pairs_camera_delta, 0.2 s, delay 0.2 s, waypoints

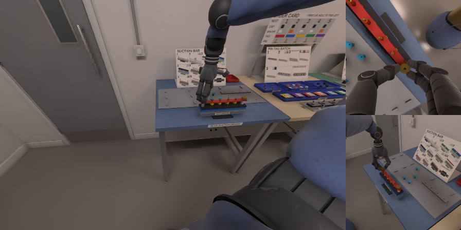R 171 -93 629, 1 78 62, -57 52 -64, 15, tips 0 -19 176, 15 19 178, -15 18 178. Base. Camera 429, 0 -78 -63

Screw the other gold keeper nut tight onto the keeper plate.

position x=+2 y=+1 z=-1 rotation rx=+0.4 ry=+34.8 rz=+28.0 grip=-15 thumb thumb_x=+0 thumb_y=+8 thumb_z=-4 index index_x=+0 index_y=-6 index_z=-2 middle middle_x=+0 middle_y=-7 middle_z=-2 | base forward=+0 left=+0 turn_left=+0.0
